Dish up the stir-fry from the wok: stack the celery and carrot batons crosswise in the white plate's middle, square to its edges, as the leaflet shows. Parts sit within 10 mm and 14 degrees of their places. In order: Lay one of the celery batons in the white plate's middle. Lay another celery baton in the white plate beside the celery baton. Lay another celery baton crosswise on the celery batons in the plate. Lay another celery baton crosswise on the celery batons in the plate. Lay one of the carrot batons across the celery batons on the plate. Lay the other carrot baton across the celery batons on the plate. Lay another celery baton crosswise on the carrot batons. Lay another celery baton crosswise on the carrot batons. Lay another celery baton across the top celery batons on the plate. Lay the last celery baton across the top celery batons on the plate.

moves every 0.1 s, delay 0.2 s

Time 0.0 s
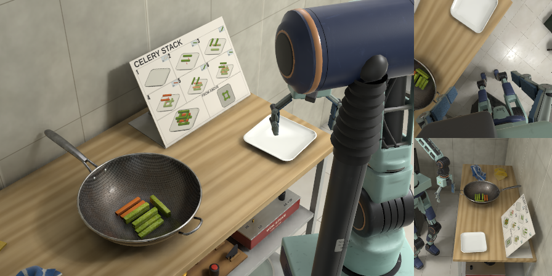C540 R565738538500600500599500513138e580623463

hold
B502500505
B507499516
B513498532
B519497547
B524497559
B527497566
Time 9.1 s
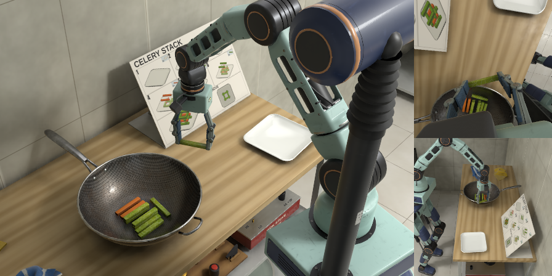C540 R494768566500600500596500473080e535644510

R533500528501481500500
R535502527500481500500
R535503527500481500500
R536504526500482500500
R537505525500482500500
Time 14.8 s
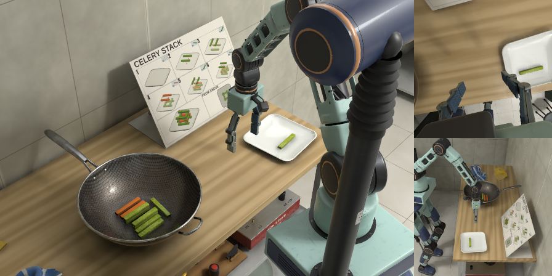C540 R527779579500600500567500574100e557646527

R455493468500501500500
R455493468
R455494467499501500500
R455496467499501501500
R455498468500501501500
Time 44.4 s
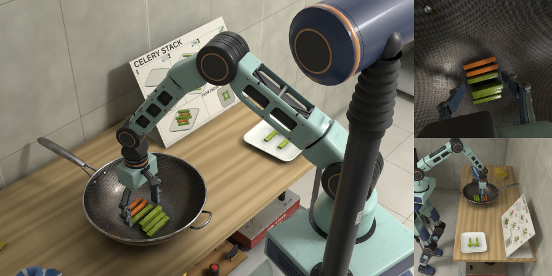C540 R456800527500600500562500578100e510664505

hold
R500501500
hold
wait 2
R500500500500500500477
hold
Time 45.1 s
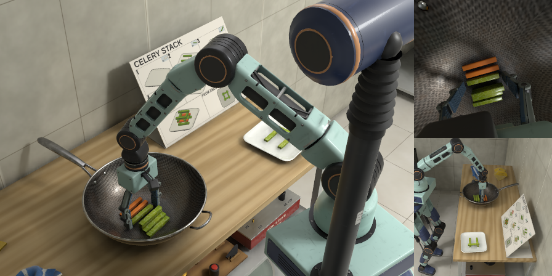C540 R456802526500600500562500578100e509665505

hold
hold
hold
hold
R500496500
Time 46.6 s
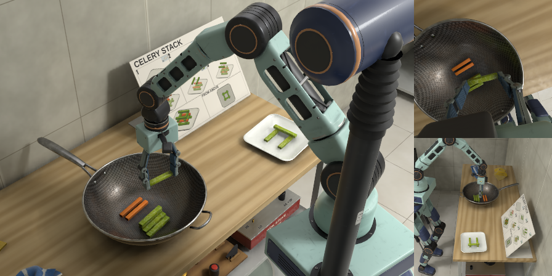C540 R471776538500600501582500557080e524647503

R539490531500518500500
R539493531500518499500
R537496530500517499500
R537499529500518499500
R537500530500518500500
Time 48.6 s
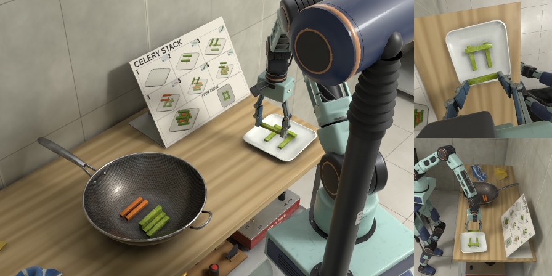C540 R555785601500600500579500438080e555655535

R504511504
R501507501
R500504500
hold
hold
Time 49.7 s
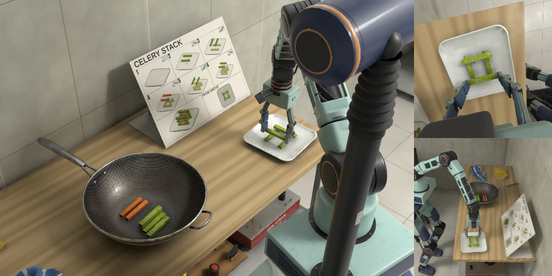C540 R558794604500600500576500435080e557662541

R500508500
R500505501
R500503500
hold
hold
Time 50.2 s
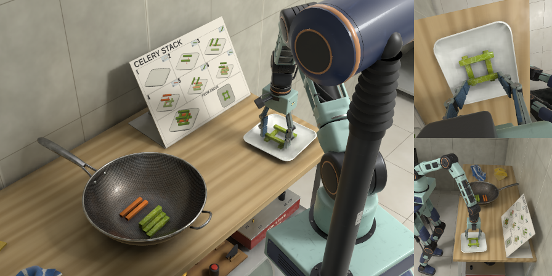C540 R558798605500600500576500435080e556665543

hold
R500501500500500500520
hold
hold
hold
hold
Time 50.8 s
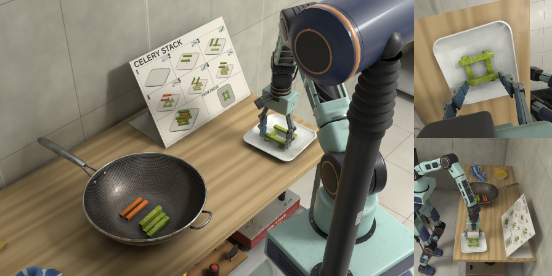C540 R558799604500600500576500435091e556666543

hold
R499496499
R497489497500499500500
R489481492500497500500
R478476484500493500500
R468474476500488500500
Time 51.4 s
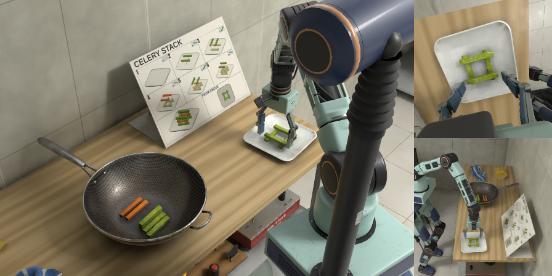C540 R557797604500600500577500436100e556664542

R461476472500485500500
R458480469499483500500
R457483468499482500500
R458486469499482500500
R459488470500481500500
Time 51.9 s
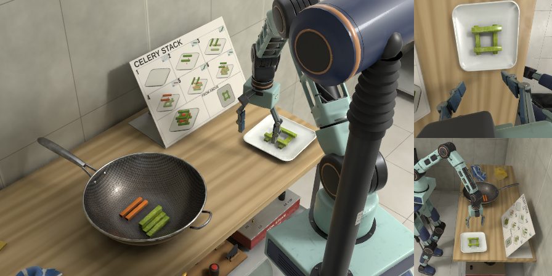C540 R540784592500600500589500455100e550652530

R460490471500481500500
R461491472499481500500
R462493472499481500500
R462494473500481500500
R463495472500481500500
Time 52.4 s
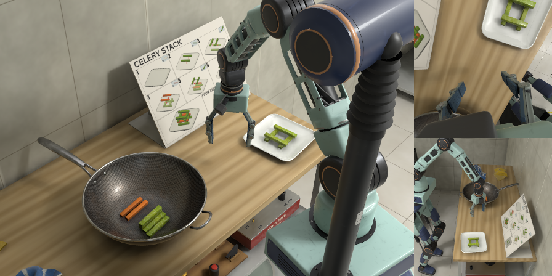C540 R517777576500600500599500489100e543645519

R463496472499481500500
R462497473499481500500
R462498473500482501500
R461499471500482501500
R461501471500481500500
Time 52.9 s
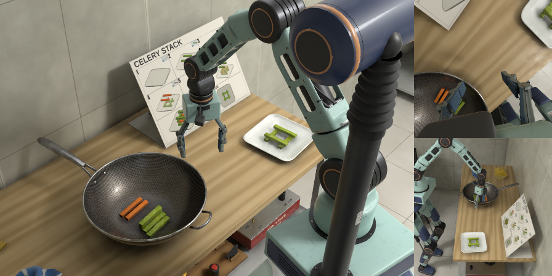C540 R496775561501600500597500525100e536644513

R459503470500481500500
R457506469500481501500
R457509469500482501500
R457514468500482500500
R461519471500484500500
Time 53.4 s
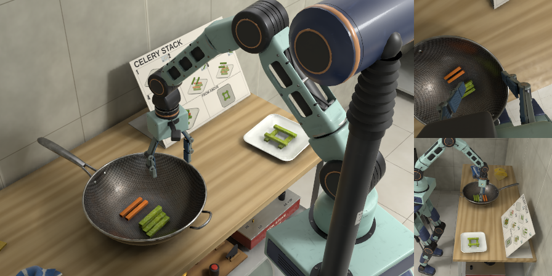C540 R474776545500600500582500557100e527647508

R468523476500487501500
R477525483499491501500
R485525490500494501500
R492520495500496501500
R497514497
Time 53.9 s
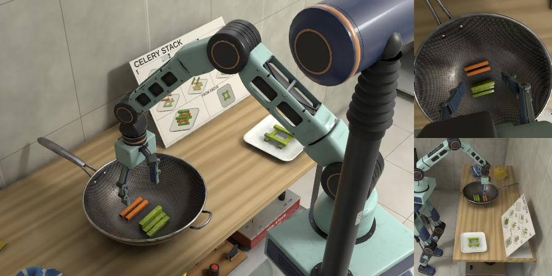C540 R454787532501600500564500577100e514658506

R499508499
R500504500
hold
hold
hold
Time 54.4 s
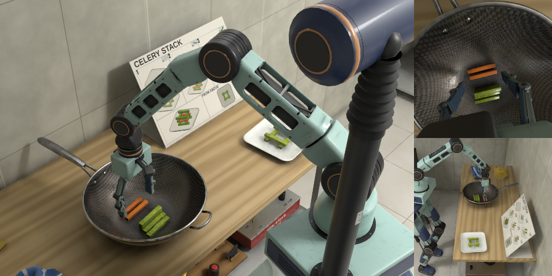C540 R452794530500600500561500579100e511663506

R500503501
R500507501
R500511501
R500514501
R500514501
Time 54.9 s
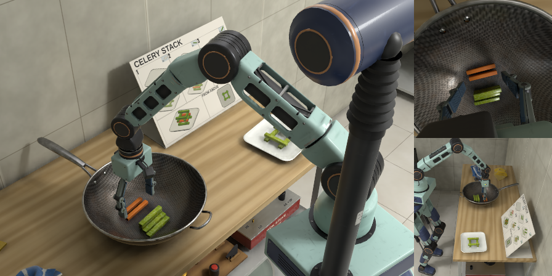C540 R452796530500600500561500579100e511664507

R500512501
R500508500
R499504500
R500502500
R500501500
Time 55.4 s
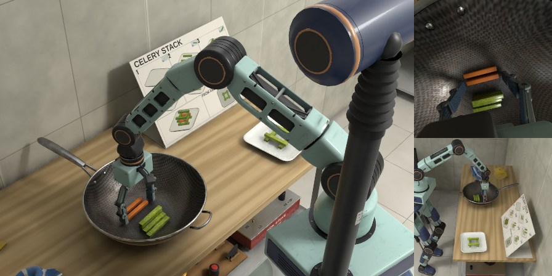C540 R452802531500600500561500579100e509668508

hold
hold
hold
R500500500500500500482
hold
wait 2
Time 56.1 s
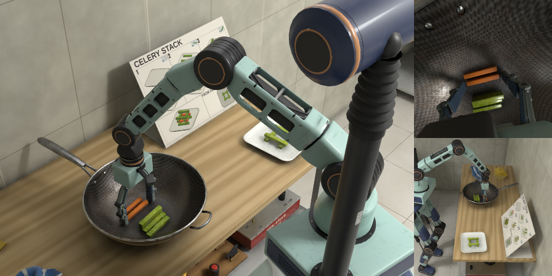C540 R452802531500600500561500579098e508669508

hold
hold
R500496500
R501489500
R504478502
R508466506
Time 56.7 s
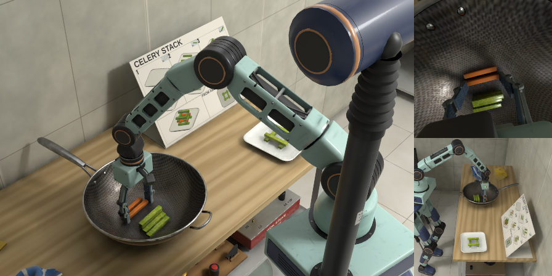C540 R452801531500600500561500579084e509668508

R516459511
R524459516
R532464521500501499500
R537470525
R540477527
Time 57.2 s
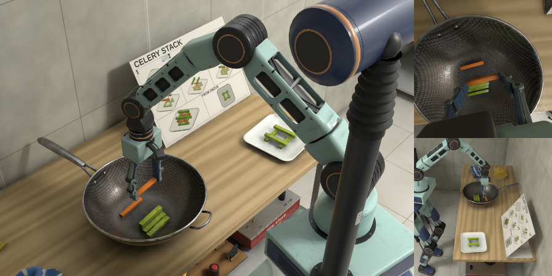C540 R461782536499600500561500579084e518655507

R542482528
R543485529
R544488530500501500500
R544492530
R544495530
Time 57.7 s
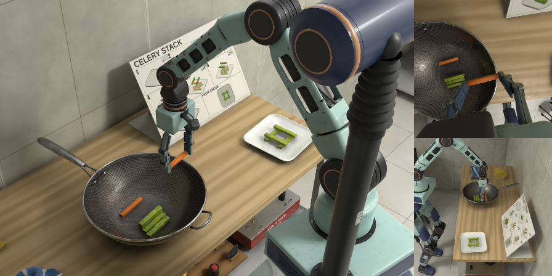C540 R484770551500600500562500579084e535643510

R545497530500501499500
R545498530
R544500530
R545501531
R545503530
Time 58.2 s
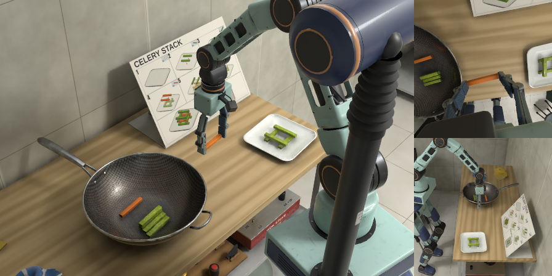C540 R508768567500600500563500578084e548640515

R544505530500501500500
R544507530
R545508530
R544509530501501499500
R543511530
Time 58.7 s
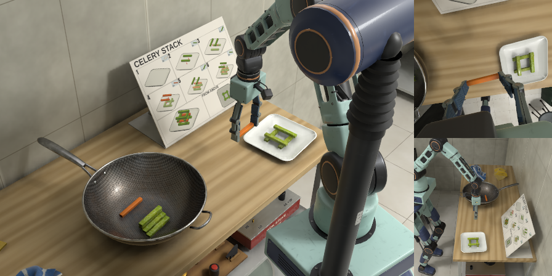C540 R533771582500600499563501577084e559641523

R543514528
R543516528
R539517526
R533518523
R527519518501501500500
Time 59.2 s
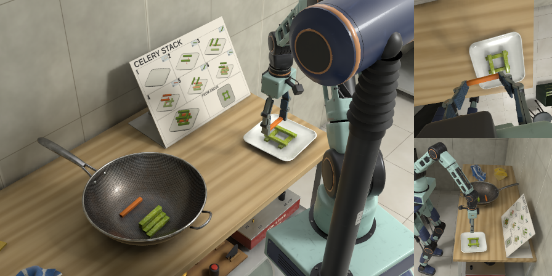C540 R557778598500600500564500577084e569648533

R519519513
R511515508
R506511504
R502507502
R500504500
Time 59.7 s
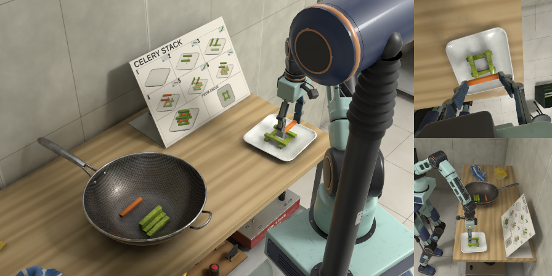C540 R569787605500600500565500576084e576657541

hold
hold
hold
R500503500
R500507501
R500511501499500500500
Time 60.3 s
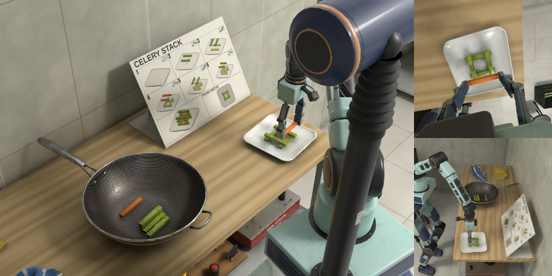C540 R569789605500600501565499576084e576658542

R499513500
R499512500
R500508501
R500505500
R500503500
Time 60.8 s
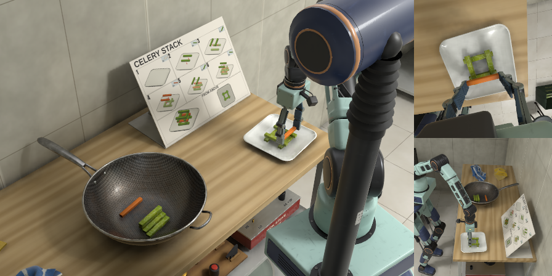C540 R569794605500600500565500576084e575662544

R500502500
hold
hold
R500500500500500500516
hold
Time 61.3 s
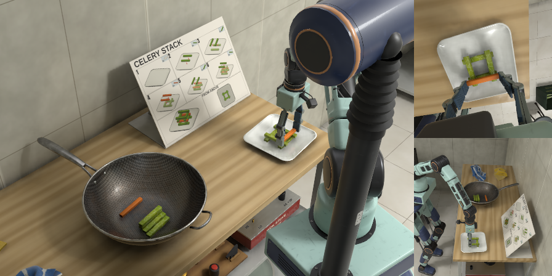C540 R569796605500600500565500576084e575663545

hold
hold
R499496499
R496490497
R488482492
